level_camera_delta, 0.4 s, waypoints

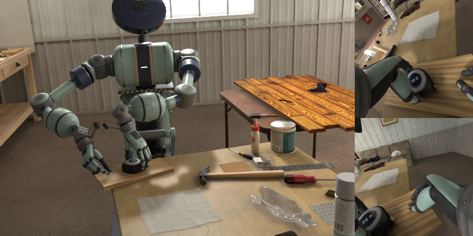R -317 665 1483, 69 71 -15, -20 -1 -98, 3, tips 14 32 125, 17 57 125, 6 44 68, -10 41 60. L -211 663 1544, -14 99 10, -80 -17 57, 67, tips 13 -8 124, 22 -90 125, 5 -90 125, -12 -83 122. Camera 1411, -2 30 95, 100 6 0

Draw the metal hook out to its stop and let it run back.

R496497507500500500508t501496499i499508500m500499506r500499506 L500501500500500500485t501468495i499521499m500513499r500499500
